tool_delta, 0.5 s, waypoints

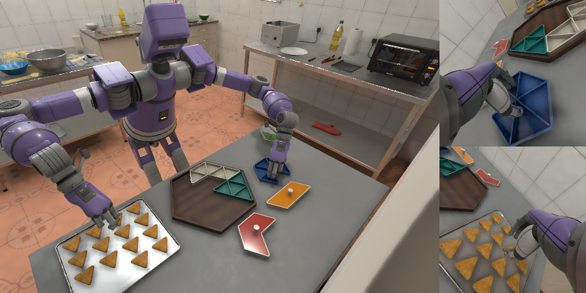R -319 595 403, 0 100 0, 87 0 -49, 34, tips 15 22 125, 23 71 125, 6 71 125, -10 40 66. L 240 698 728, 0 100 0, 31 0 95, 54, tips 16 -12 124, 24 -81 125, 6 -81 125, -10 -40 66. Base. Camera 1602, 1 62 79, 100 -2 0

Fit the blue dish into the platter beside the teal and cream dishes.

R501500500500500500501t500499500i500500500m500500500r500500500 L500500505500500500491t499495500i500505500m500505500r500500500 B500500500
